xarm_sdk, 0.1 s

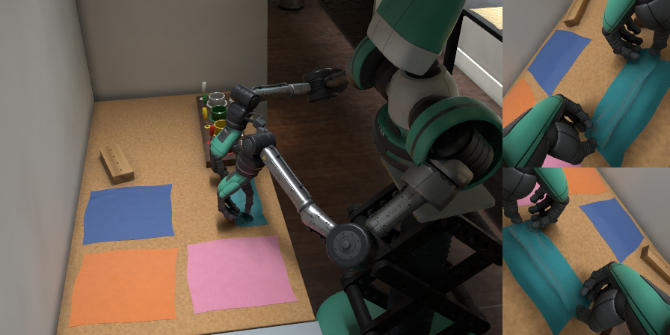R 474 -215 841, -23 -9 -97, 91 34 -25, 15, tips 15 33 124, 21 63 125, 4 63 125, -12 61 121, -28 63 110. L 472 -36 840, -24 9 -97, -91 33 26, 15, tips 15 -33 123, 21 -62 125, 4 -64 125, -13 -61 122, -28 -63 109. Base. Camera 603 1130 1763, -11 -82 -56, -99 14 -1
right.set_servo_cartesian([473.8, -215.0, 840.7, -165.4, 0.1, 110.3])
right.set_gripper_position(136)
right.move_thumb(15.2, 32.6, 123.5)
right.move_index(20.9, 62.9, 124.5)
right.move_middle(3.6, 63.0, 124.6)
right.move_ring(-12.3, 61.0, 121.5)
right.move_little(-27.7, 63.4, 109.5)
left.set_servo_cartesian([472.0, -36.3, 840.1, 164.9, 0.3, -110.0])
left.set_gripper_position(136)
left.move_thumb(15.4, -32.7, 123.5)
left.move_index(21.2, -61.9, 124.6)
left.move_middle(4.0, -64.2, 124.8)
left.move_ring(-12.6, -61.2, 122.1)
left.move_little(-28.0, -62.7, 109.1)
base.move(0.0, 0.0, 0.0)

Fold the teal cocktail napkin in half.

right.set_servo_cartesian([464.0, -214.6, 845.1, -169.2, -0.1, 110.3])
right.set_gripper_position(0)
right.move_thumb(17.2, 52.6, 116.5)
right.move_index(20.9, 52.5, 122.3)
right.move_middle(4.6, 56.6, 123.3)
right.move_ring(-12.3, 57.3, 121.4)
right.move_little(-27.6, 59.2, 109.5)
left.set_servo_cartesian([463.2, -38.7, 845.5, 168.7, 0.1, -110.0])
left.set_gripper_position(2)
left.move_thumb(16.2, -46.8, 119.2)
left.move_index(20.2, -53.5, 123.0)
left.move_middle(4.1, -59.9, 124.1)
left.move_ring(-12.6, -58.3, 122.0)
left.move_little(-27.9, -59.5, 109.1)
base.move(-0.1, 0.0, 0.0)
